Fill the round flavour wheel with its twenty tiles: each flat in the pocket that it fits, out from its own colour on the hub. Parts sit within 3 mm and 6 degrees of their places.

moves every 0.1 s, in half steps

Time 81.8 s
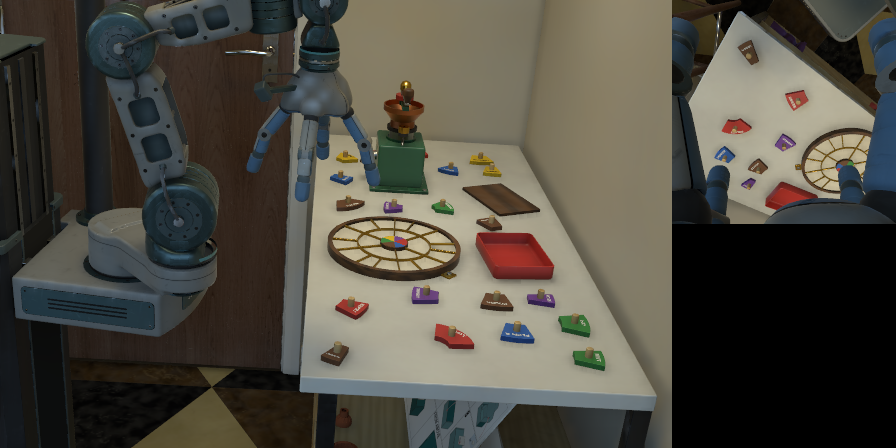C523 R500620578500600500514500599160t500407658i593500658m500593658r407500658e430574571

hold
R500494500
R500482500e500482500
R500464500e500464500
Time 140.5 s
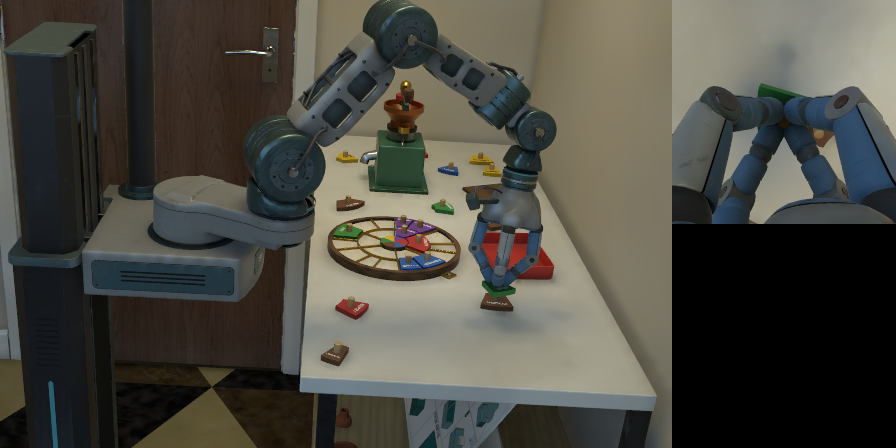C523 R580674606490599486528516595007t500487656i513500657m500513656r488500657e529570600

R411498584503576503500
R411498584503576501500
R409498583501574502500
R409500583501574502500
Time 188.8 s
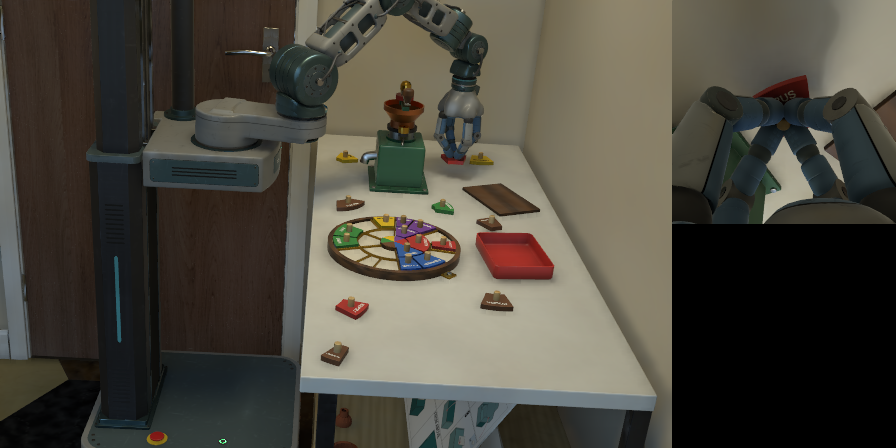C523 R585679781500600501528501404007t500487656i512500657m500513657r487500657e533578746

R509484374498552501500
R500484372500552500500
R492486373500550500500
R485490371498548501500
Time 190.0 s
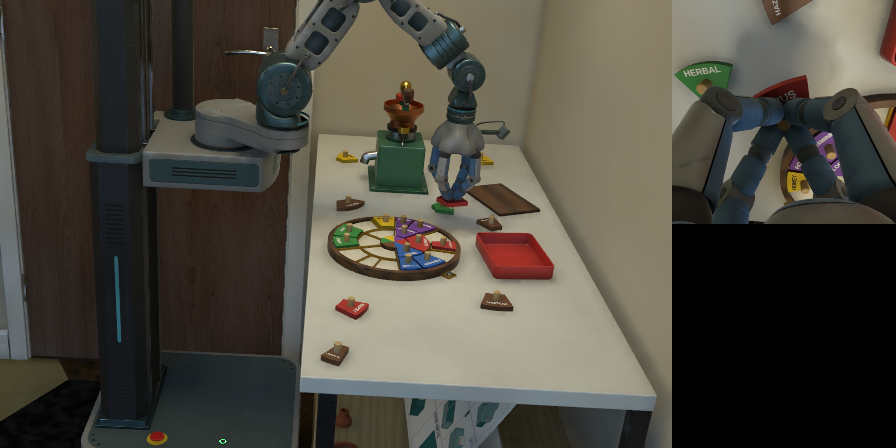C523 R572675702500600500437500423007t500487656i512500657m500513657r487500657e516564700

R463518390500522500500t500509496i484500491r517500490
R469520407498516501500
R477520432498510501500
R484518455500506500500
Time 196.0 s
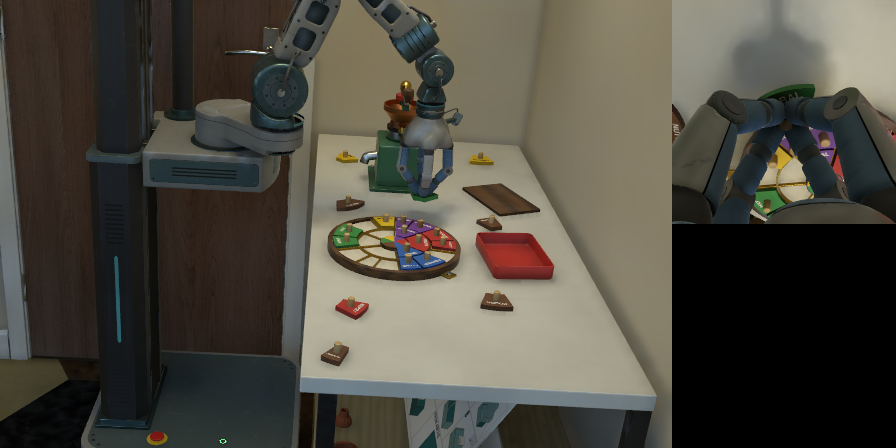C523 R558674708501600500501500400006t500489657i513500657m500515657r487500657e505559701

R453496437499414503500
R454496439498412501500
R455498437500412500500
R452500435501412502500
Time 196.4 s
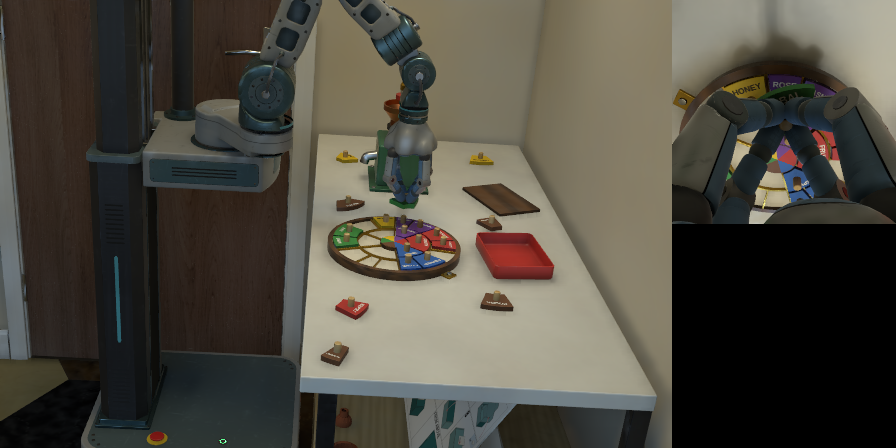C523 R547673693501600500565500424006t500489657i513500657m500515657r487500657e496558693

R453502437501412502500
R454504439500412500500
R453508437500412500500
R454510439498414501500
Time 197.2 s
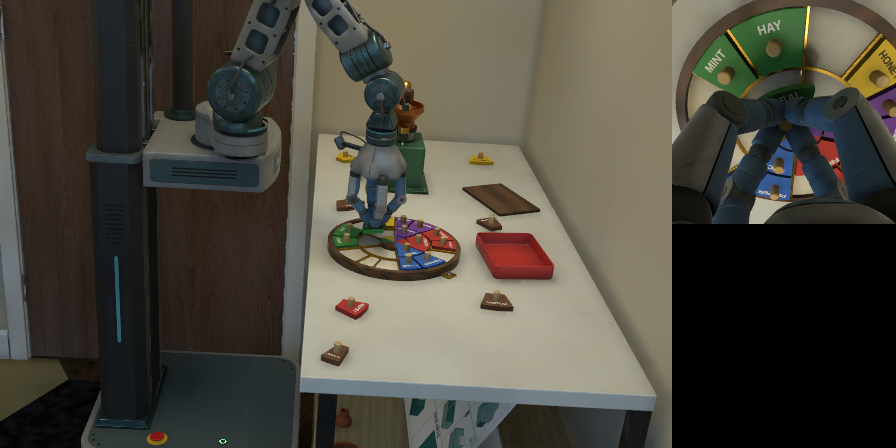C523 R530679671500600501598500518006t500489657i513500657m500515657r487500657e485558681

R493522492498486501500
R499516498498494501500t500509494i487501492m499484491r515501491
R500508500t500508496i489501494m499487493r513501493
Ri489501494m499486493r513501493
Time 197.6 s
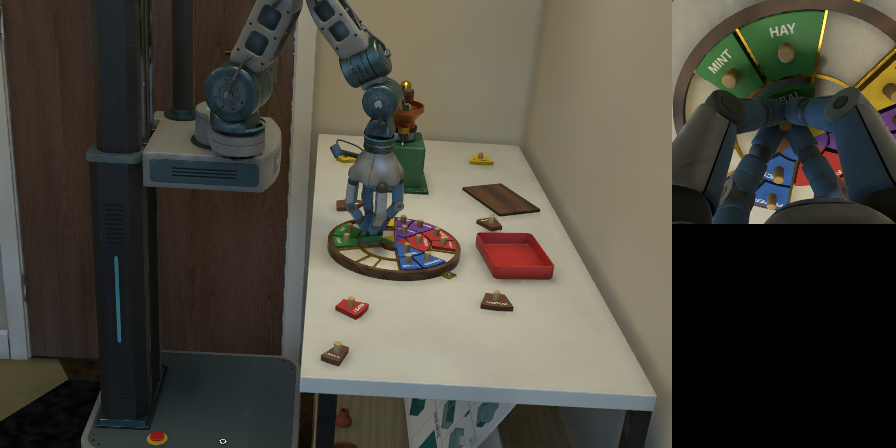C523 R530682670500600500597500523007t500489657i513500657m500515657r487500657e487560680

Ri489501494r513501493
Ri489501494m499486493r513501493
hold
R498502501
R498508501499496498500
R498512501
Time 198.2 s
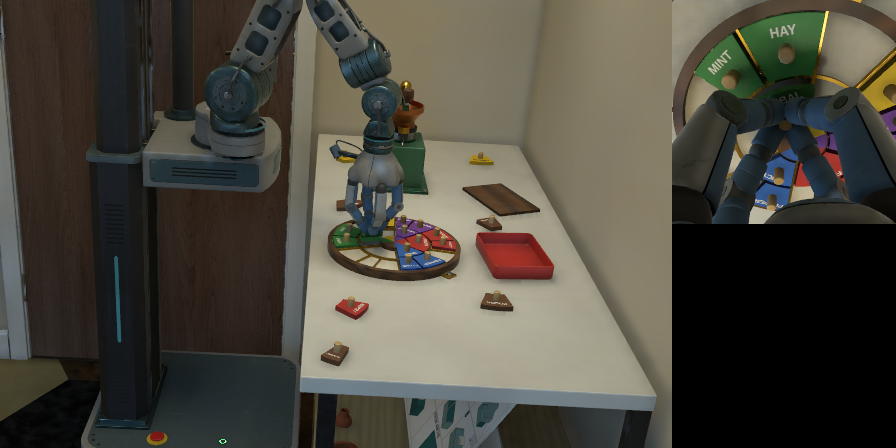C523 R529683670500600500597500524007t500489657i513500657m500515657r487500657e487560680

R497514499
R500514500
R500512500
R500508500
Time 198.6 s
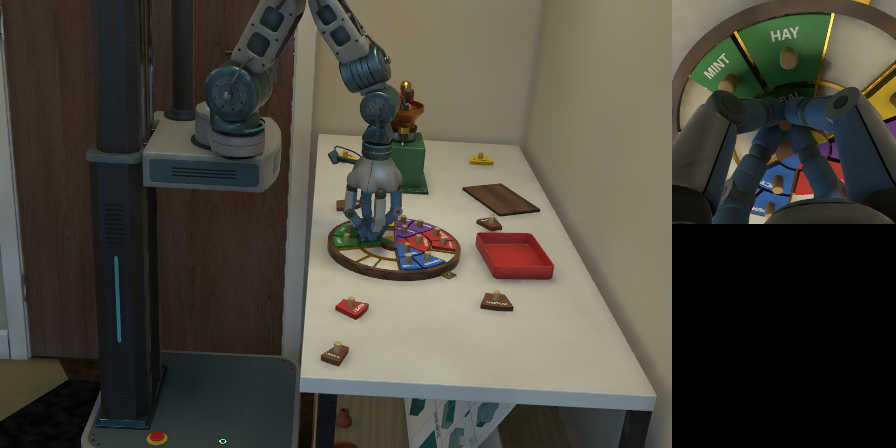C523 R529685670500600500597500524007t500489657i513500657m500515657r487500657e489561680

hold
Rt500509495i487501493m499484491r514501492
Rt500510495i485501492m499482490r516501491
Rt500511494i484501491m499481489r518501490
Rt500508495i488501493m499486492r514501492
R500502500t500503499i496500498m500495498r505500498
Rt500499500i501500500m500501500r499500500
Rt500497500i503500500m500503500r497500500
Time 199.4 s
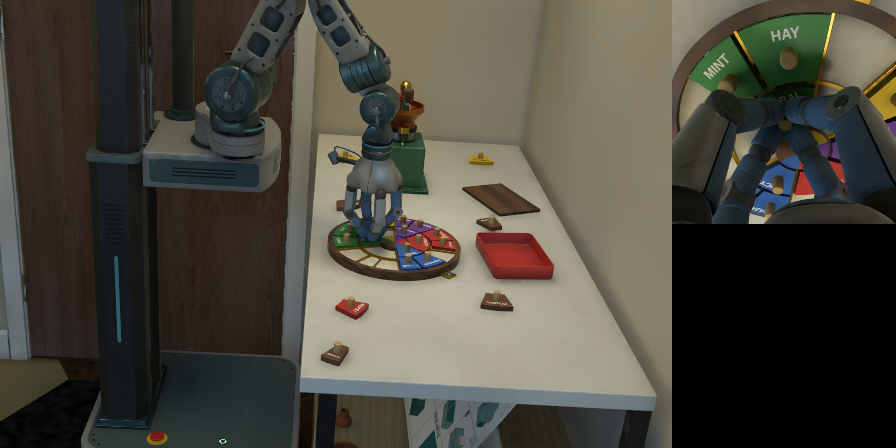C523 R529685670501600500597499524008t500488657i514500657m500515658r486500658e489561680

R500500500t500495500i505500500m500505500r495500500
Rt500490500i508500500m500508500r492500500
R499494503500498500500i505500500
R499482509t500496500m500502500r496500500
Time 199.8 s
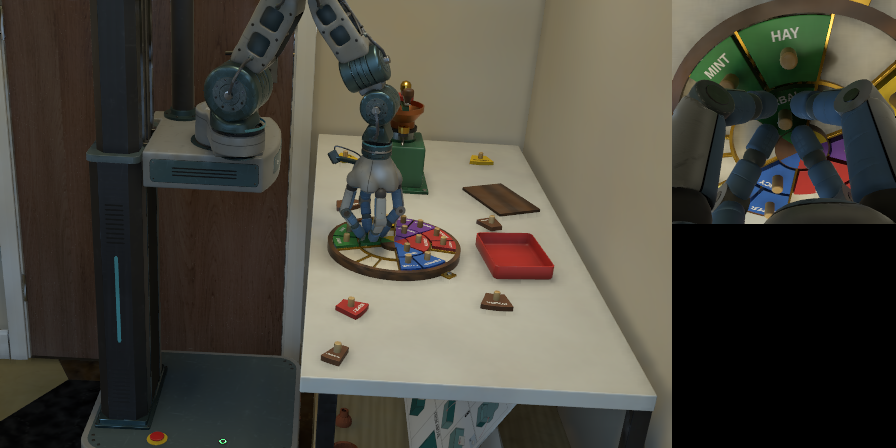C523 R529685670501600500597500525024t500479657i521500657m500522657r480500657e488561680

R498470521500498500500m500499500r499500500
R494456548501496502500
R488448577501492502500
R481448600501490502500e441482531
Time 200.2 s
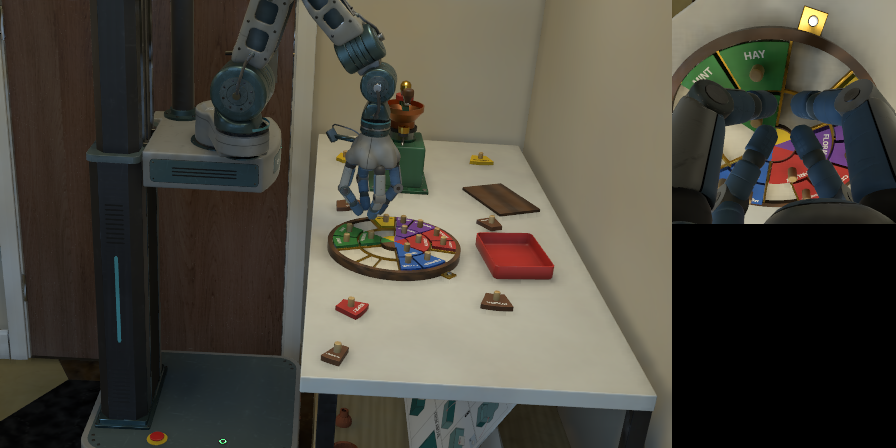C523 R528675683500600500596500529023t500479657i521500657m500521657r478500657e481557685

R473454615501488502500e440492523
R467464621503486501500e453494519
R464474626503486503500e471494520
R465484628503486503500e488498521
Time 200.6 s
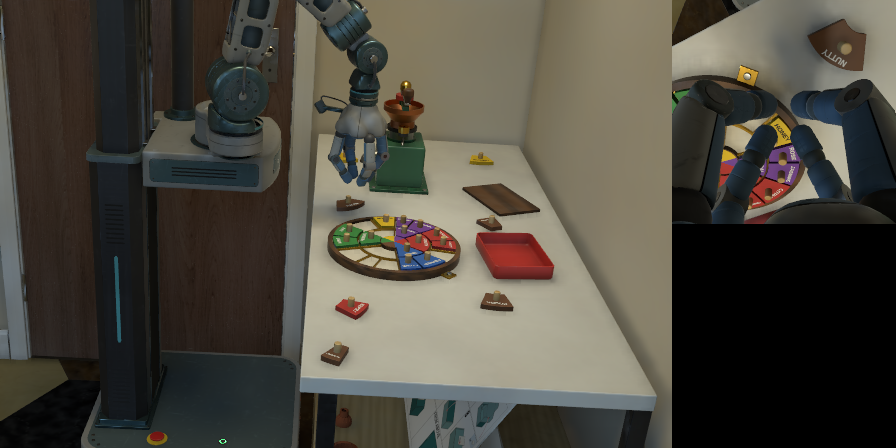C523 R521668708499600500593501538023t500479657i521500657m500521657r478500657e471555690

R465490628503486503500e503500524
R463498629503484503500
R465504630503484503500
R467510630503484503500
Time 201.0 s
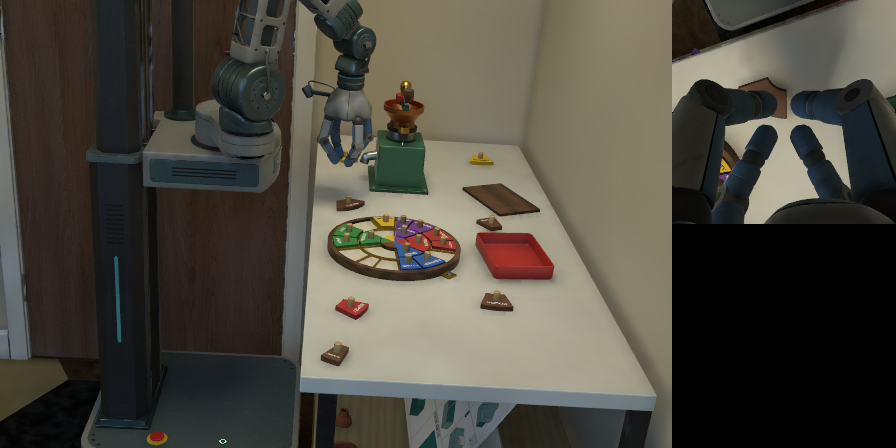C523 R514668734497600501588502548023t500479657i521500657m500521657r478500657e474555696

R471514629504484501500
R475518629504484501500
R480520630503484503500
R486524630503484503500
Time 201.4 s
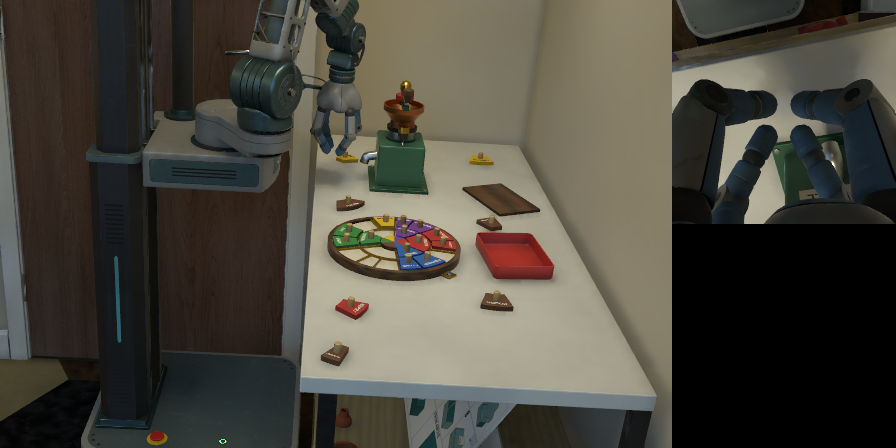C523 R509672761496600502582502557023t500479657i521500657m500521657r478500657e484558711

R494528630504484501500
R506530628504484501500
R516530625503484501500
R526528611503486501500e538544587
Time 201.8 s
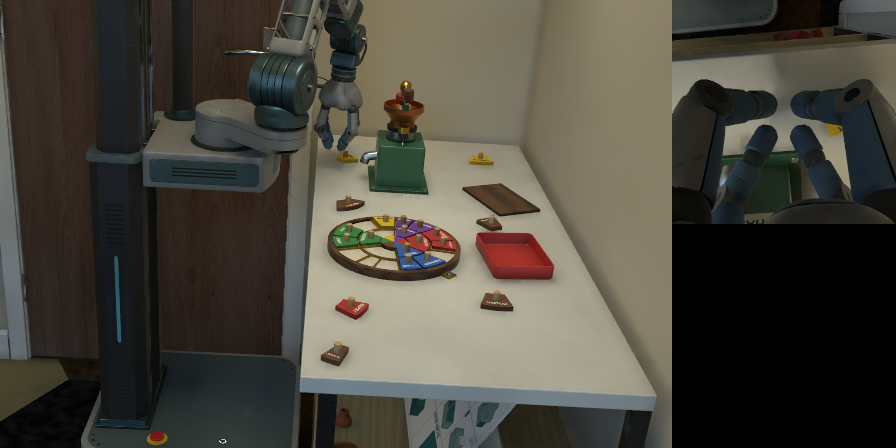C523 R510678788495600502575503566023t500479657i521500657m500521657r478500657e494565732

R531524593504488501500
R530520564504492501500
R528516542
R519514521502498499500
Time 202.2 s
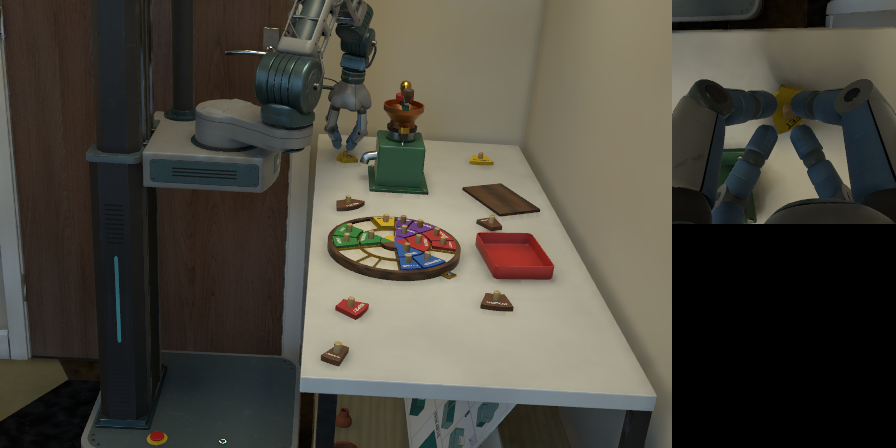C523 R516682800494600503571502570023t500479657i521500657m500521657r478500657e500572745

R509510510
R506506505
hold
hold
hold
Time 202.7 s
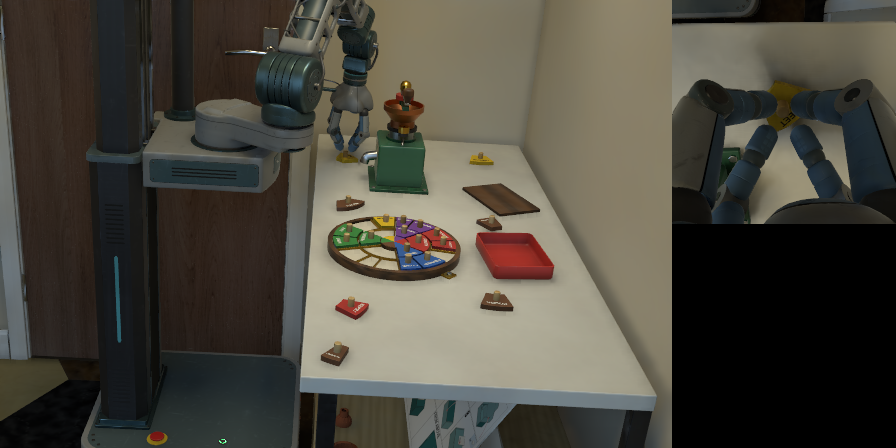C523 R517683801494600504571502570023t500479657i521500657m500521657r478500657e501573746

hold
hold
R500512500t500504500i496500500m500495500r505500500
R500524500
R500526500t500504500m500495500r505500500
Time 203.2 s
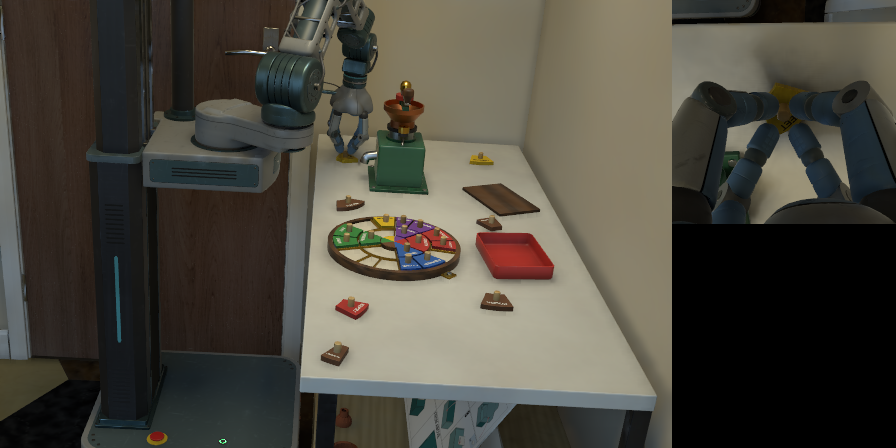C523 R517685801494600504571502570019t500481657i519500657m500519657r481500657e502574747

R500520500t500505500i496500500m500495500r505500500
Ri496500500m500495500r505500500
Rt500505500m500495500r505500500
Rt500499500m500500499r499500500
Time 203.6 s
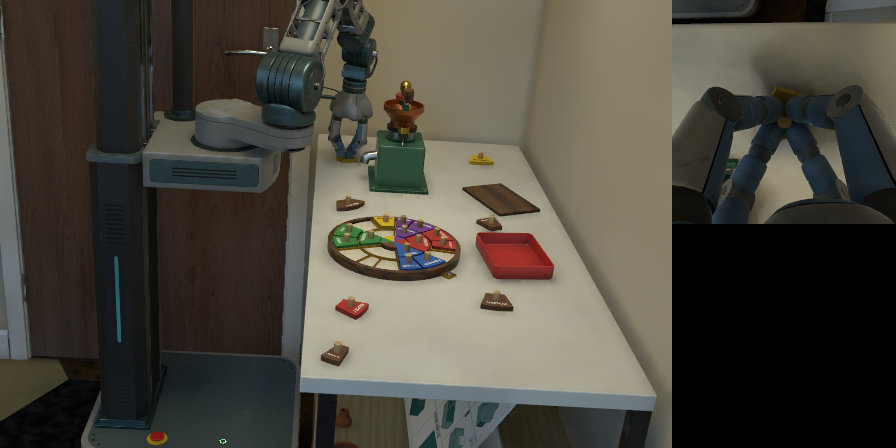C523 R517688801494600504571502570009t500486658i516500657m500514658r487500658e502575748

R499500498t500504498i494500497m500493496r506500497
R499490496500498500500t500509495i487500493m500486492r513500493
R495474489500496500500t500512493i483500490m500481489r518500489
R481458466500490500500m500482490r517500490
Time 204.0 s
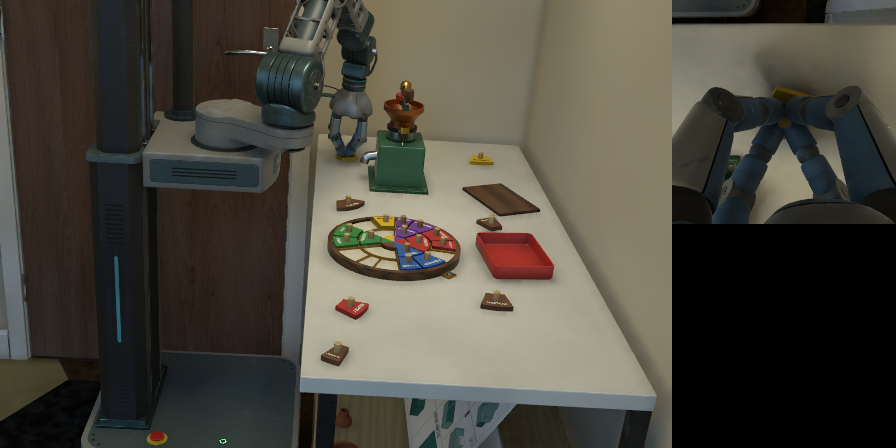C523 R517686800494600504570502571007t500487657i514500657m500513657r488500657e501574747

R470450438500482500500
R467452408500474500500
R472460389500470500500t500510495
R481470378498468501500
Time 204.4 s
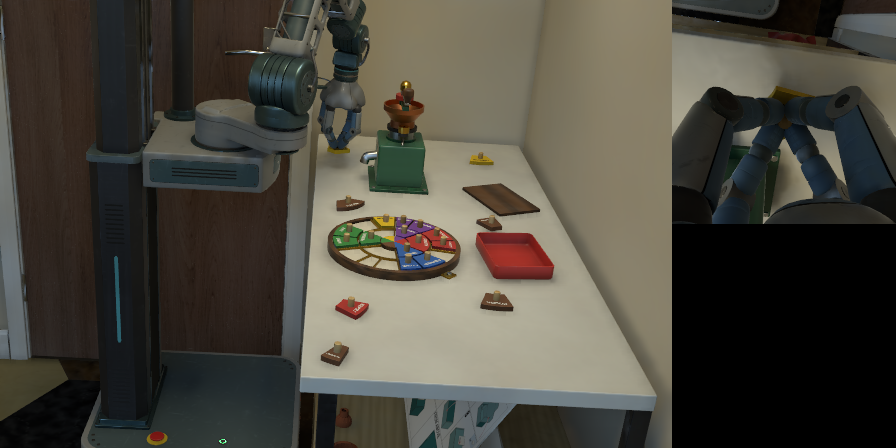C523 R510677783494600503557501582006t500487656i514500656m500513657r488500657e494564730

R490476373498466501500
R502480372498464501500
R510484371498464501500
R518488371498464501500
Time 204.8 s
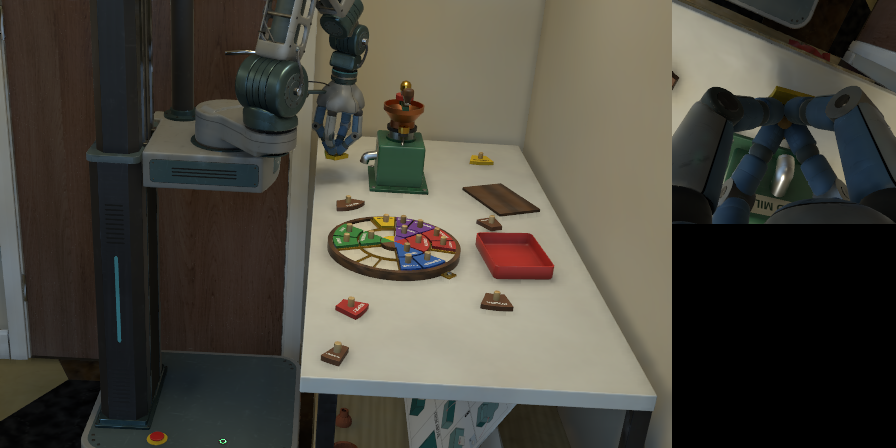C523 R510672757494600502535501594007t500487656i514500656m500513657r488500657e486557711

R525490371498466501500
R529492371498466501500
R536494374498466501500
R541496376498466501500
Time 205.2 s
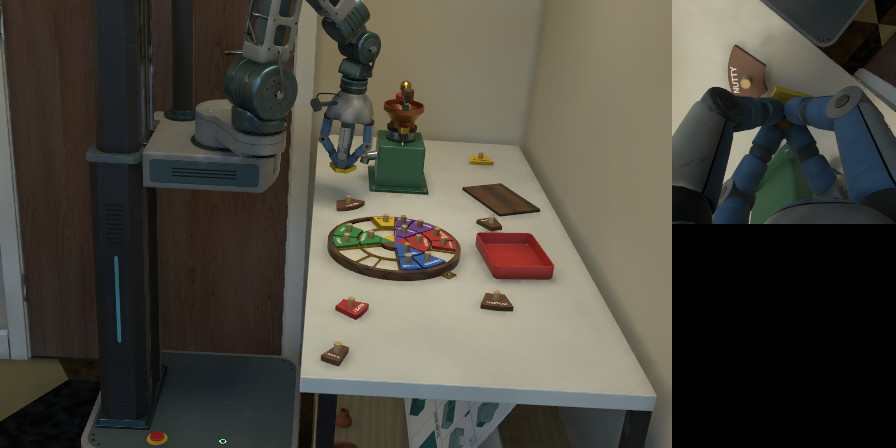C523 R515670730493600500511501599007t500487656i514500656m500513657r488500657e479555698

R545498377498466501500
R548502378497464499500
R552506379497464499500
R555512382497464499500
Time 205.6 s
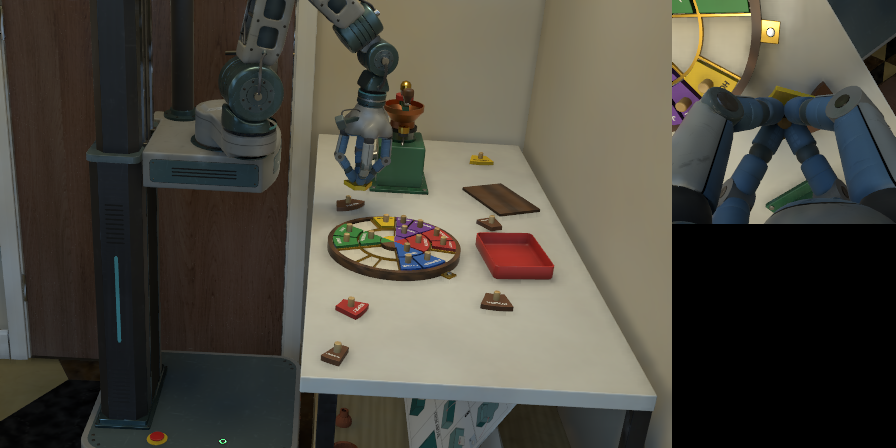C523 R525671705493600498486501599006t500487656i514500656m500513657r488500657e479556692

R557518386497466499500e536520474
R550526398497468499500
R539534417497472499500
R529538445497480499500
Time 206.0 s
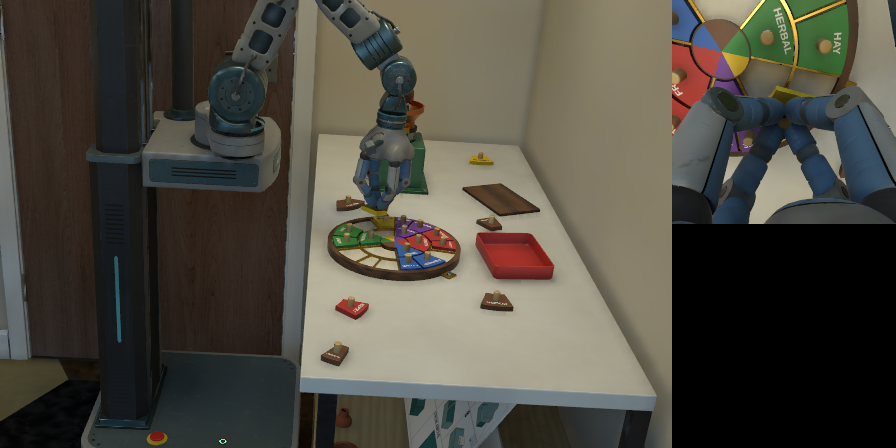C523 R534676684494600497464501593006t500487656i514500656m500513657r488500657e487560687

R518536471499490498500
R508526487499496498500
R505518494
hold
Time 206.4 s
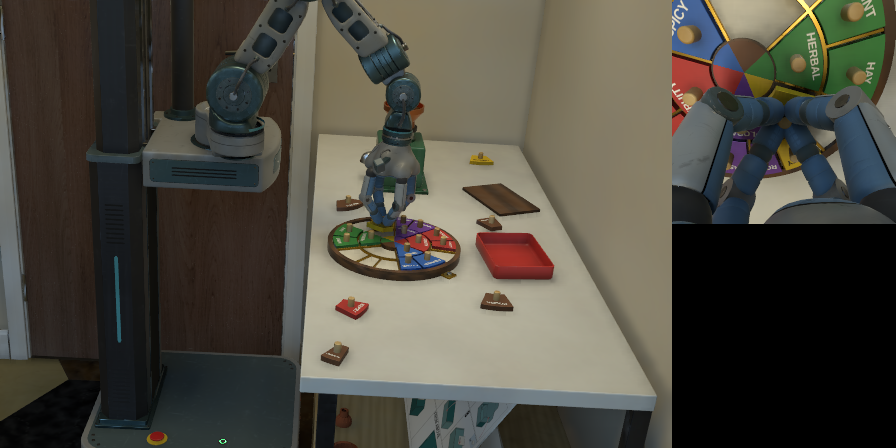C523 R537681680494600496459501591006t500487656i514500656m500513657r488500657e492563685

hold
hold
R499504503
R501510504
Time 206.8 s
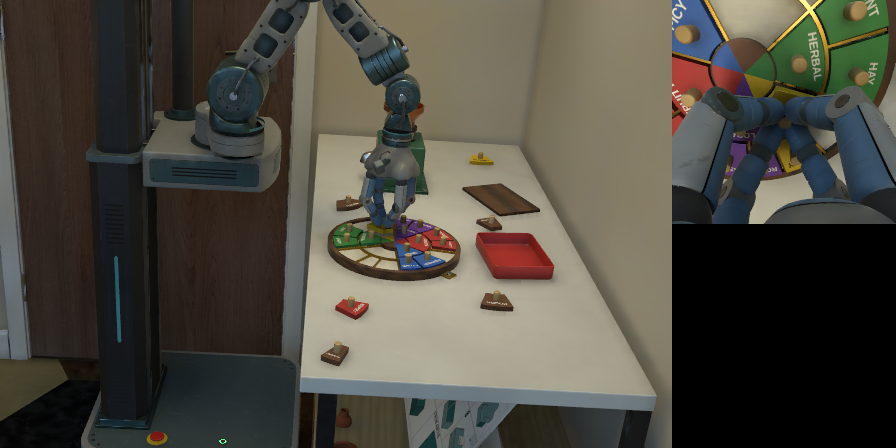C523 R537682680495600496459502591006t500487656i514500656m500513657r488500657e493563685

R501514502
R501514502
R500512500
R500510500
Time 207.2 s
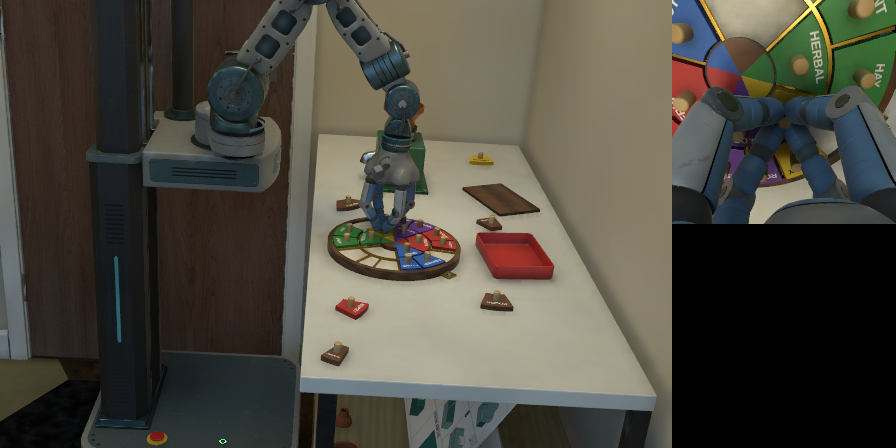C523 R537685680495600496459502591006t500487656i514500656m500513657r488500657e495564685

hold
R500502500502498499500
hold
R500500500500500500500
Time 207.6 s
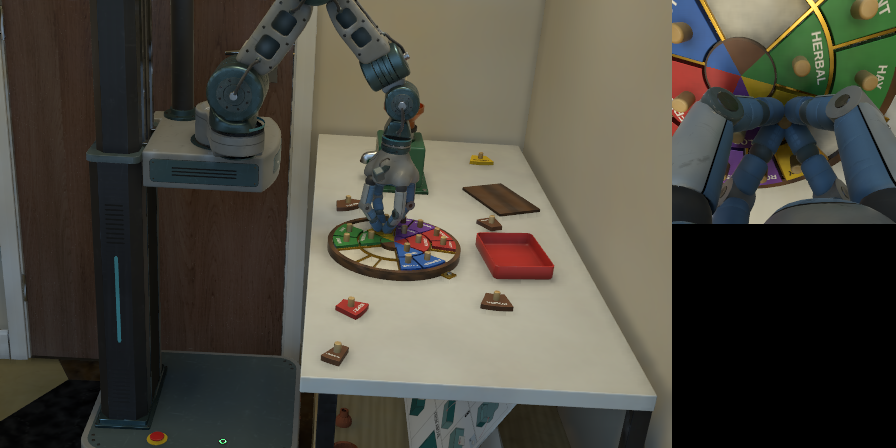C523 R537686680495600497458501591006t500487657i514500656m500513657r488500656e495564685

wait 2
Rt500505498i492500496m500491496r508500496
Rt500501500i499500500m500501500r499500500
Rt500498500i502500500m500502500r498500500
R500500500t500496500i504500500m500504500r496500500
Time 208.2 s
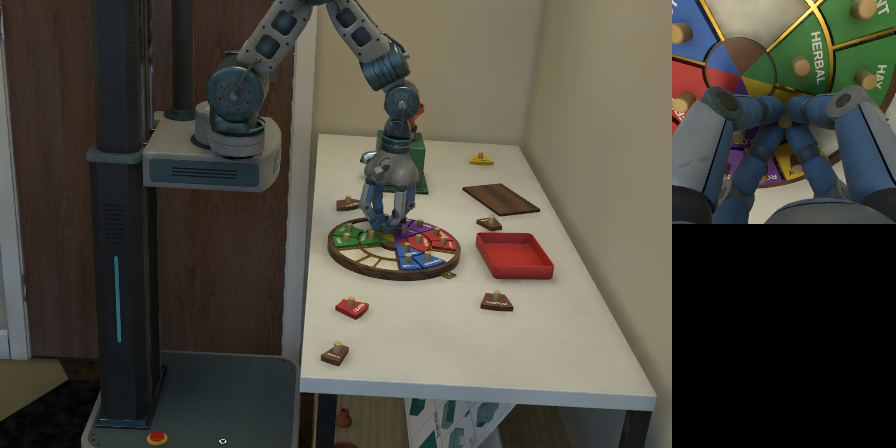C523 R537685680495600496459501591010t500485657i516500657m500515657r486500657e495564685

R500498500t500494500i506500500m500506500r494500500
R501494502t500494500i506500500m500507500r492500500
R507482508t500497500i503500500m500504500r495500500
R515472521
